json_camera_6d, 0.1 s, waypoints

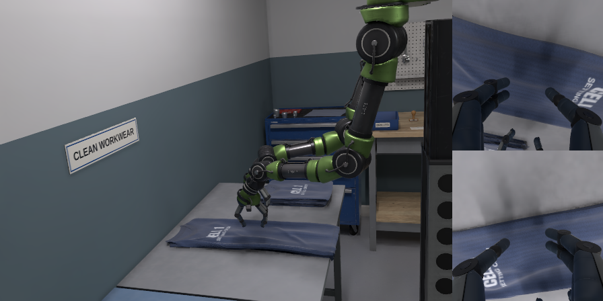R 129 241 1920, 11 97 23, 90 0 -44, 57, tips 0 -38 145, 12 36 147, -12 36 146. L 106 284 1759, 17 90 40, -97 10 20, 57, tips 0 38 146, 12 -37 146, -12 -37 147. Base. Camera 805, -9 -97 -25
{"right": {"position": [0.129, 0.241, 1.920], "rotation": [0.423, -0.258, 0.868, 0.899, -0.001, -0.438], "gripper": 0.057, "thumb": [0.000, -0.038, 0.145], "index": [0.012, 0.036, 0.147], "middle": [-0.012, 0.036, 0.146]}, "left": {"position": [0.106, 0.284, 1.759], "rotation": [-0.140, 0.429, -0.892, -0.975, 0.098, 0.200], "gripper": 0.057, "thumb": [0.000, 0.038, 0.146], "index": [0.012, -0.037, 0.146], "middle": [-0.012, -0.037, 0.147]}, "base": [0.000, 0.000, 0.000]}

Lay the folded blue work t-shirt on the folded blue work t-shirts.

{"right": {"position": [0.128, 0.252, 1.896], "rotation": [0.334, -0.259, 0.906, 0.938, -0.007, -0.347], "gripper": 0.057, "thumb": [0.000, -0.038, 0.145], "index": [0.012, 0.037, 0.147], "middle": [-0.012, 0.037, 0.146]}, "left": {"position": [0.086, 0.293, 1.759], "rotation": [-0.292, 0.292, -0.911, -0.951, 0.014, 0.310], "gripper": 0.058, "thumb": [0.000, 0.038, 0.146], "index": [0.012, -0.037, 0.146], "middle": [-0.012, -0.037, 0.146]}, "base": [0.000, 0.000, 0.000]}
